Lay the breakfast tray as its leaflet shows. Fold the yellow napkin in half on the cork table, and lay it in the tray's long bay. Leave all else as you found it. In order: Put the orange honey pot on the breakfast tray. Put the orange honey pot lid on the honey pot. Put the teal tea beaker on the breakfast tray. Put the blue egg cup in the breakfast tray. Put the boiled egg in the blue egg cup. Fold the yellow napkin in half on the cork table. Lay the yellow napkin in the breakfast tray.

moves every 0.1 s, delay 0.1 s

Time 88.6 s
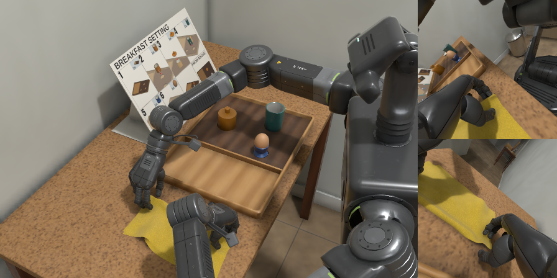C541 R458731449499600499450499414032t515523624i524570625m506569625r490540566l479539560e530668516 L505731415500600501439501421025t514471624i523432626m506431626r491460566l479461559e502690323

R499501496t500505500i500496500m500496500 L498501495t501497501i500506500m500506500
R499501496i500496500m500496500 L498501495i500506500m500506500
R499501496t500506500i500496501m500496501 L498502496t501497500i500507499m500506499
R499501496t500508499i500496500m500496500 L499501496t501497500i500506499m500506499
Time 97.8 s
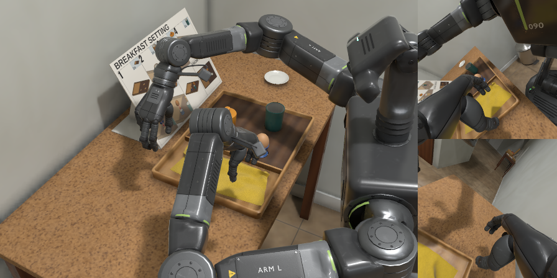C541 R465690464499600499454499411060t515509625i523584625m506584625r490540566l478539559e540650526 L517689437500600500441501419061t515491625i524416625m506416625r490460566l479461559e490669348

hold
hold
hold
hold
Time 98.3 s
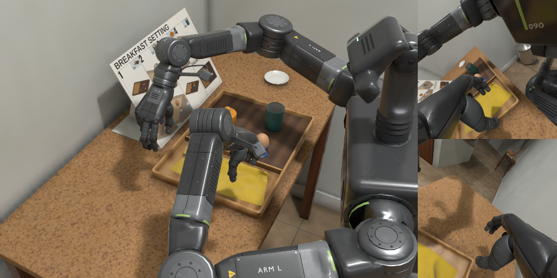C541 R465690464499600499454499411060t515509625i523584625m506584625r490540566l478539559e540650526 L517689437500600500442501419061t515491625i524416625m506416625r490460566l479461559e490669348

done
